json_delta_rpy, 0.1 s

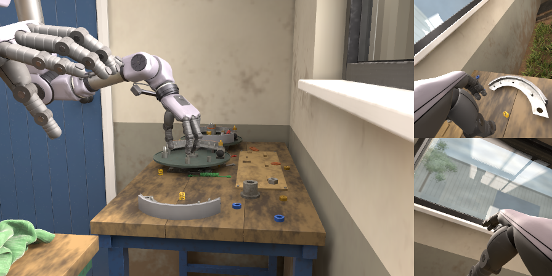R 381 -256 310, 70 26 -67, 71 -17 68, 96, tips 15 -12 123, 26 105 124, 5 106 125, -16 106 122, -40 102 103. L 398 290 136, 0 1 -100, -83 56 1, 54, tips 15 -12 124, 24 -81 126, 5 -82 125, -11 -40 66, -27 -38 59. Base. Camera 577 -676 346, -11 98 -19, 99 11 0

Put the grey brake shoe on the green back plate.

{"left": {"position": {"x": 1.2, "y": -20.8, "z": -4.3}, "rotation": {"roll": -0.1, "pitch": 0.1, "yaw": -6.7}}}
